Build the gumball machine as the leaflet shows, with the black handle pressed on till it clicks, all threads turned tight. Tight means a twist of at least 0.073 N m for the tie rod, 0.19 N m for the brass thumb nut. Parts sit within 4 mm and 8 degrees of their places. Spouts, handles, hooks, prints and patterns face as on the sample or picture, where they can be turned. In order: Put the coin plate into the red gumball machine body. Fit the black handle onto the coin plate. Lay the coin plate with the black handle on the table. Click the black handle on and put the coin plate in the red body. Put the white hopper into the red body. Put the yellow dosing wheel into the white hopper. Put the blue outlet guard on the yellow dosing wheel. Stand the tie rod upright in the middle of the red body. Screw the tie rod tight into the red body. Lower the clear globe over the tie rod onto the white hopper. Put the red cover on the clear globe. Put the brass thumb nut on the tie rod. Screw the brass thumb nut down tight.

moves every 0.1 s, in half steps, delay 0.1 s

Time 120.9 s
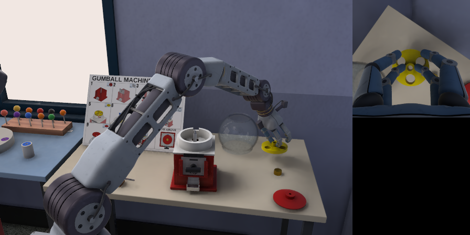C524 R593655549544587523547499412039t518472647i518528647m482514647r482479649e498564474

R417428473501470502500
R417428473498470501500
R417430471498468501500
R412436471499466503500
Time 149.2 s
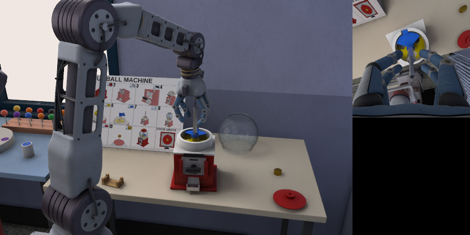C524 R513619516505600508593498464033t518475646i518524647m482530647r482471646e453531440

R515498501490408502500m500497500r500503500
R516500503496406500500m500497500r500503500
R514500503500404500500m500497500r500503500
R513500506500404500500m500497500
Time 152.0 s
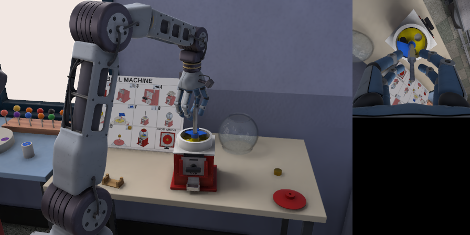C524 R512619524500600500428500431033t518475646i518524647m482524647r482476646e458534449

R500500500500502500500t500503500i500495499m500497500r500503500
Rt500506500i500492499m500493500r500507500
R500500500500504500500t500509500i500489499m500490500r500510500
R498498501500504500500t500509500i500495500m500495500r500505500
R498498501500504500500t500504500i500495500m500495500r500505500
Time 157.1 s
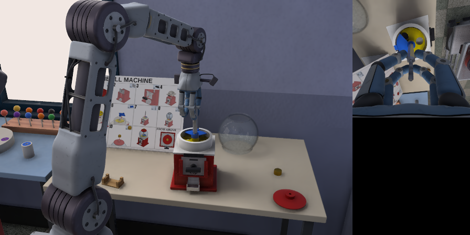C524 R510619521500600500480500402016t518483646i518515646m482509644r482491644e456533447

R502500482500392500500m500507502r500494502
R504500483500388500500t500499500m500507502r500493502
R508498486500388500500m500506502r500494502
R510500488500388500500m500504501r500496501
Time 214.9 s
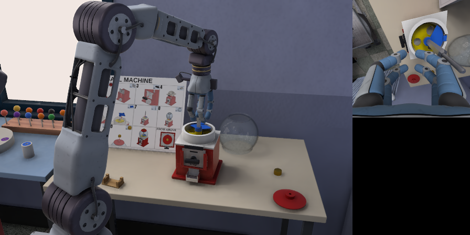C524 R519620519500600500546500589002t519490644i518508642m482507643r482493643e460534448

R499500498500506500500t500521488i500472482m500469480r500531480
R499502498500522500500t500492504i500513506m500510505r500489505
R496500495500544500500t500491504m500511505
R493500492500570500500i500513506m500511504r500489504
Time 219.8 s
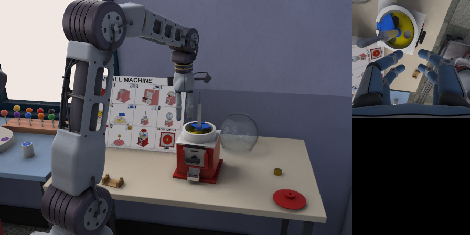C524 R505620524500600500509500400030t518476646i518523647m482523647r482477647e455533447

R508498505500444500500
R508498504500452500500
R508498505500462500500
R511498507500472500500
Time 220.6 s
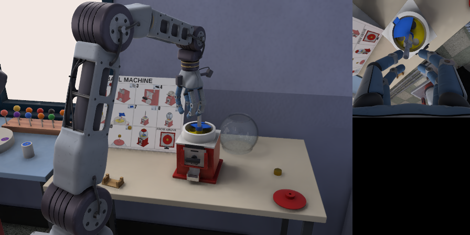C524 R511619528500600500554500416030t518477646i518523647m482523647r482477647e459535451

R522500513500500500500
R514500510
R507500506
hold
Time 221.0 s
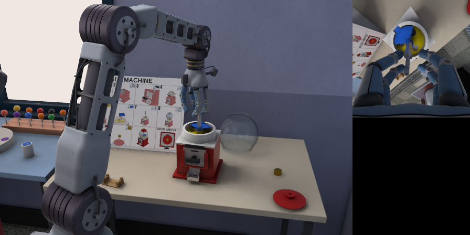C524 R515619530500600500554500416030t518477646i518523647m482523647r482477647e462537455

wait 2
R501500504t500503500i500496500m500496500r500504500
R501498508i500495499m500495499r500505499
Rt500514495i500479492m500480492r500521492
R501500502t500502500i500498500m500498500r500502500
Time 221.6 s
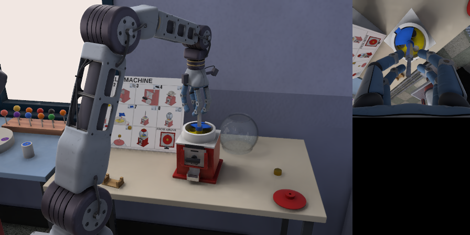C524 R515619532500600500554500416023t518480646i518519646m482519646r482481646e462537456

Rt500505499i500493498m500493498r500507498
Rt500496503i500507503m500508504r500491504
Rt500498501i500503502m500503502r500497502
Rm500500502r500500502
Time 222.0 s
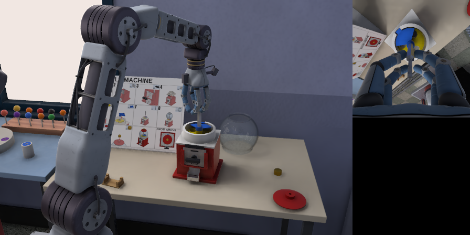C524 R515619532500600500554500416013t518484646i518513645m482512644r482488644e462537456

R500500500500502500500t500512496i500484494m500485494r500516494
R498500501500504500500t500501500i500499500m500500501r500501500
R498500501500504500500t500500501i500499501m500501501r500499501
R500500500500504500500t500510496i500485494m500488495r500511495
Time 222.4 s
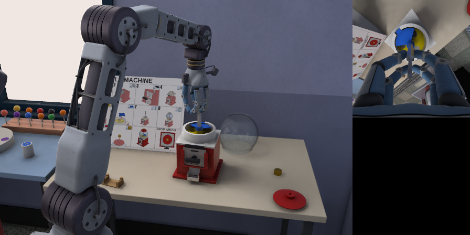C524 R515619532500600500553500415010t518486646i518512645m482507644r482493644e462537456

R500500500500504500500t500524488i500467481m500468481r500531482
R499500503500512500500t500529483i500461473m500462474r500538474
R498498505500524500500t500525487i500466479m500471481r500529481
R498498507500540500500t500522489i500469482m500474484r500526484
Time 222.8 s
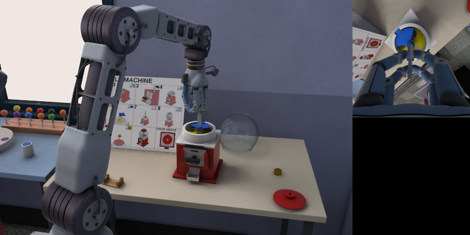C524 R515619532500600500547500412007t518487645i518511645m482505643r482495643e462537456

R498498507500550500500t500519491i500472484m500477487r500523487
R498498507500546500500t501517492i500474486m500479489r500521489
R498498505499534498500t501516493i500476488m500481490r500519490
R499498503499518498500t502515493i500478489m500483491r500517491
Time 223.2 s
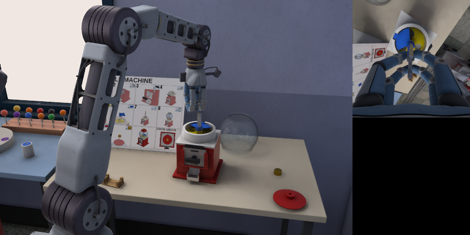C524 R515619533499600500522500402008t517487645i518511645m482505644r482495644e463537457

Rt502514494i499480490m500485492r500515492
Rt502512495i499482492m500487494r500513494
Rt502511496i499484493m500488495r500511495
Rt502510496i499485493m500490495r500510495
Rt502509496i499487494m500491496r500509496
Rt501504498i499493497m500495498r500504498
Rt500500499i500499500m500499500r500501500
R500498500t500499500i500501500m500501500r500499500
hold
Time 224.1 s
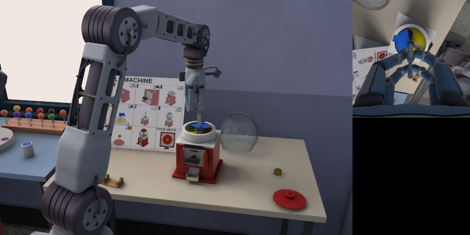C524 R514619534500600500514500401012t516485646i518513646m482507645r482493645e462537457

Rt500499500i500501500m500501500
Rr500499500
Rt501495500i500505500m500505500r500495500
Rt501492500i500510500m500513501r500487501
Rt502489500i500513500m500517501r500484501
Rt501489500i500513500m500517501r500483501
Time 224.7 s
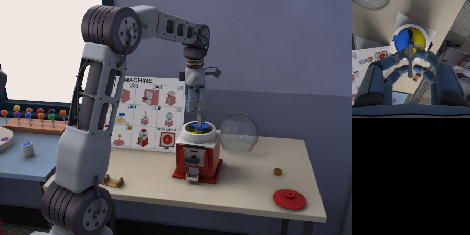C524 R514618534500600500514500401029t517476646i518521646m482518646r482483645e462537457

Rt501488500i500512500m500515501r500485501
Rt501489500i500511500m500514500r500486501
Rt501489500i500511500m500513500r500487500
Rt500489500i500512500m500513500r500487500
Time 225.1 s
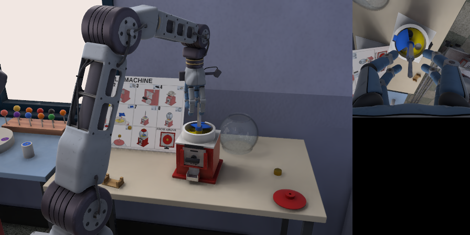C524 R514618534500600500514500401053t518464646i518533647m482533646r482467647e462537457

Rt500488500i500512500m500512500r500487500
Rt500488500i500512500m500512500r500487500
Rt500489500i500512500m500512500r500488500
Rt500489500i500512500m500512500r500488500
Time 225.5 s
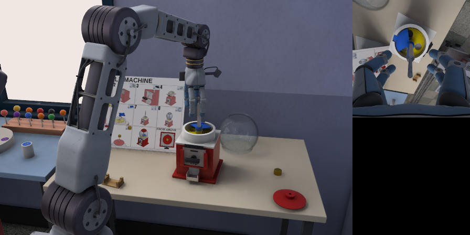C524 R514619534500600500514500401085t519448646i518549647m482549647r482450647e462537457

Rt500489500i500512500m500512500r500488500
Rt500489500i500512500m500512500r500488500
Rt500489500i500512500m500512500r500489500
Rt500488500i500511500m500511500r500489500
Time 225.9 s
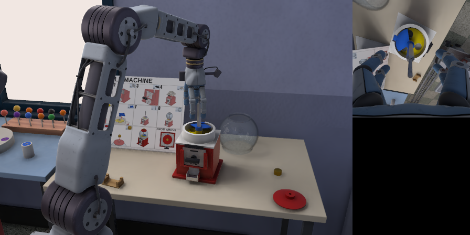C524 R514619534500600500514500401111t519436647i518562647m482562647r482438647e462537457

Rt500493499i500511499m500511499r500489499
Rt500491497i500511497m500511497r500489497
Rt500489494i500511495m500511495r500489495
Rt500485492i500511493m500511493r500489493
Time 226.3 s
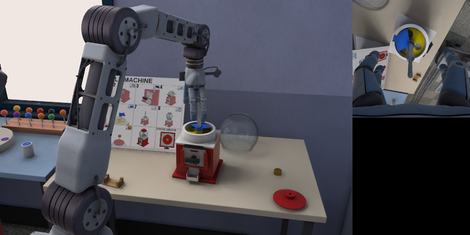C524 R514619534500600500514500401126t519421644i518578645m482578644r482422644e462537457

Rt500487491i500512492m500511492r500488492
Rt500490493i500512492m500512492r500488492
Rt500492493i500513492m500513492r500487492
Rt500491492i500513492m500514492r500487492
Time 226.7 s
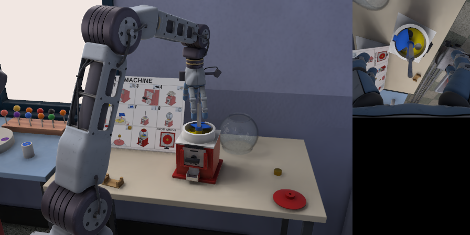C524 R514619534500600500514500401126t519408635i518590637m482589637r482410637e462537457

Rt500492493i500511493m500511493r500489493
hold
hold
hold
hold
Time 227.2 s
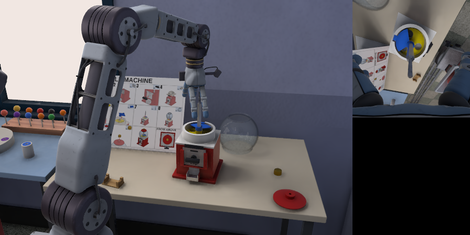C524 R514619534500600500514500401126t519399627i518603629m482602629r482398629e462537457

hold
R500486500
R500468500
R500442500
R503424501
R508418505504496499500
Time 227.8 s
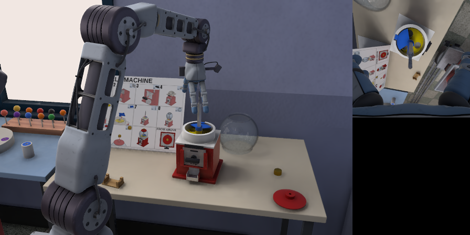C524 R514612534500600500514500401126t519399627i518603629m482602629r482398629e462537456

R518432513505488496500
R538480527508474488500
R556532541515460482500
R570564551518452478500
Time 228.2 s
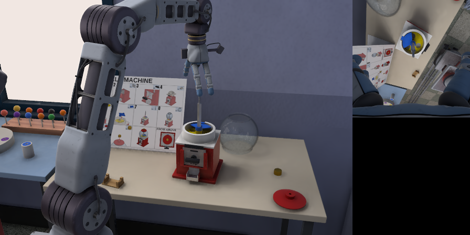C524 R520601538505600505526503404126t519399627i518603628m482602629r482398629e463538457

R575570553519448476500
R580574554521446475500
R579572552523446475500
R580572554523446475500
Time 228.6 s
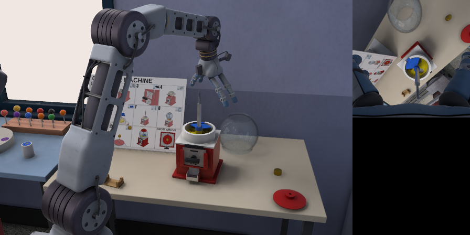C524 R535615549516596522560508420126t519399627i518603628m482602629r482398629e470541461

R580572554521446475500
R577570552521446475500
R574570549521450475500
R564564540518458478500
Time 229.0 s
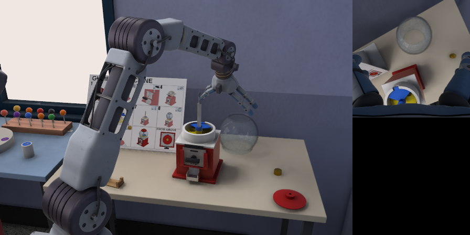C524 R551629560519589542586505449126t519399627i518603628m482602629r482398629e480548467

R550560531513468484500
R528548517509480490500
R512538508
R503520501
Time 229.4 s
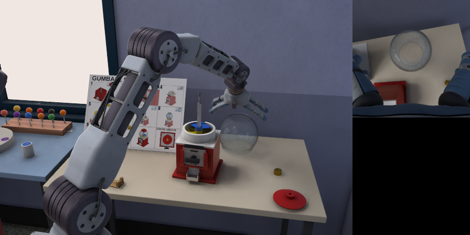C524 R559639566518584552594500467126t519399627i518603628m482602629r482398629e486553470

hold
hold
hold
R500512504
R500526506
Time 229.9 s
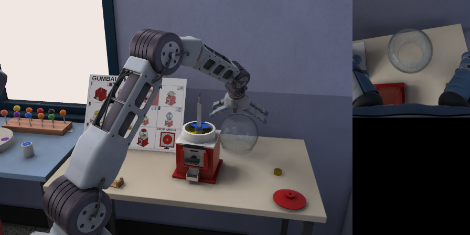C524 R560641566518583553595500468126t519399627i518603628m482602629r482398629e487554471

R500544511500498500500
R500550513
R502552516
R504544518
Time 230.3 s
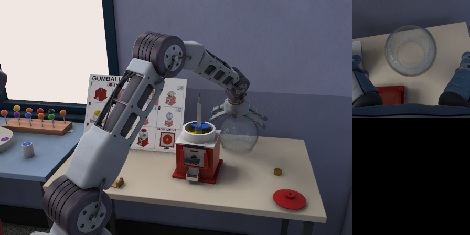C524 R560650568518583553595500468126t519399627i518603628m482602629r482398629e490558475

R505536519
R505532519
R505530519
R507530519
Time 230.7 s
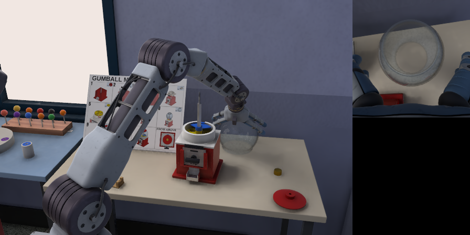C524 R561658572518583553595500468126t519399627i518603628m482602629r482398629e492563479

R506524517
R504520511
R503510507
hold
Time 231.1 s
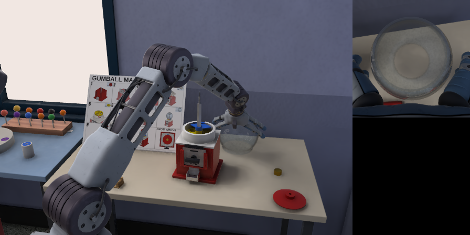C524 R562662575518583553595500468126t519399627i518603628m482602629r482398629e494566481

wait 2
Rt500504503i500495503m500496503r500504503
R500502500t500505504i500494504m500494504r500506504
hold
Rt500505504i500495503m500495503r500505503
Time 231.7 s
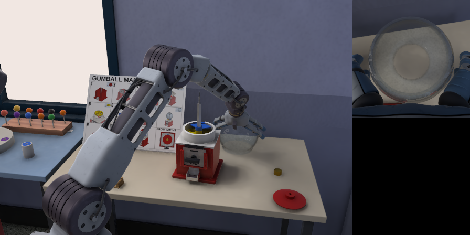C524 R562663576518583553595500468126t519402629i518599631m482599631r482401631e494566481

Rt500505504i500495502m500495502r500505502
Rt500505504i500496502m500495502r500504502
Rt500504504i500496503m500495503r500504503
Rt500504503i500495503m500494504r500505503
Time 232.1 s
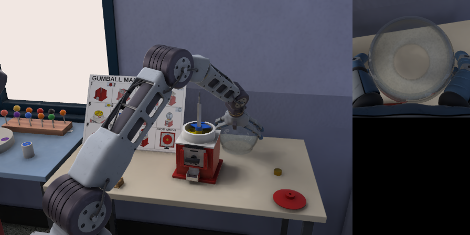C524 R562663576518583553595500468126t519408635i518593634m482592635r482407634e494566481

Rt500504504
Rt500505503i500496502m500496503r500504502
Rt500505503i500496503m500497503r500504503
Rt500501500m500501499
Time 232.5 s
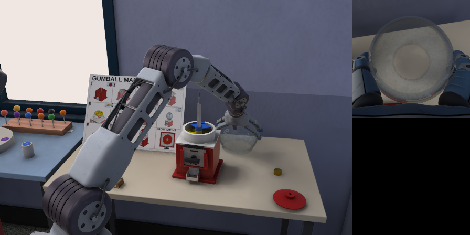C524 R562663576518583553595500468126t519414639i518587638m482588638r482412637e494566481

Ri500497503r500499499
Rt500504502i500494503m500491505r500507503
Rt500516507i500477509m500474511r500524509
Rt500527510i500459511m500458512r500541512
R501502502t500530509i500456510m500455511r500545511
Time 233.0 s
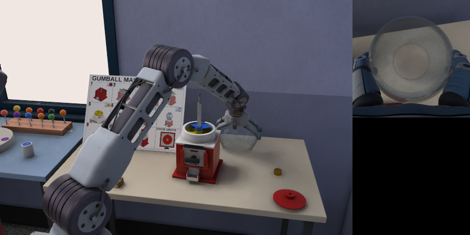C524 R562663576518583553595500468126t519416640i518583640m482584640r482415639e494566481

hold
R500502500
R500490500
R499472498
R496440495
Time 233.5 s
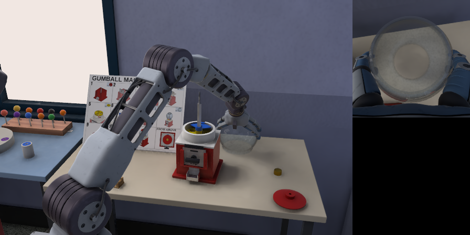C524 R562662576518583553595500468126t519417640i518583640m482584640r482415639e494566481

R490414491500502500500
R486392486
R481384484500504500500
R480380482
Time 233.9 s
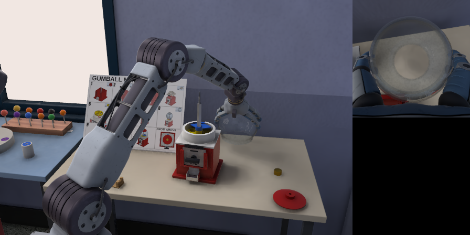C524 R560644574518583553595500467126t519417640i518583640m482584640r482415639e488557475

R480382482500504500500
R480384482500504500500
R480382482500504500500
R480384482500504500500
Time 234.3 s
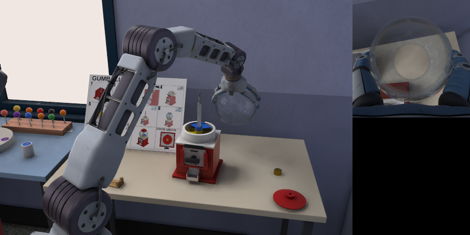C524 R556624570520583552594500465126t519417640i518583640m482584640r482415639e482550469

R480382482500504500500
R478384482500504500500
R480384482500504500500
R477384479500504500500t499528508i500457509m500458510r500545510
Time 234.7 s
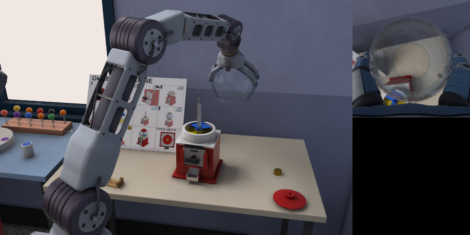C524 R552597566522583551592500462126t519417640i518583640m482584640r482415639e475544463

R471392474500504500500
R454414457500508500500
R436446438500512500500
R420474423500514500500
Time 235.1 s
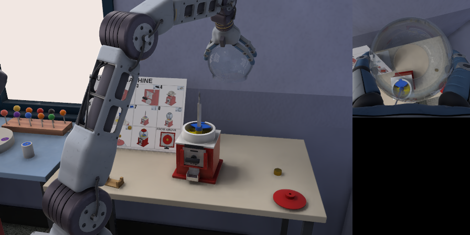C524 R546579561523583551591500459126t519417640i518583640m482584640r482416639e470540458

R415496421500516500500
R412506420500516500500
R415510421499516498500
R425522430497514499500
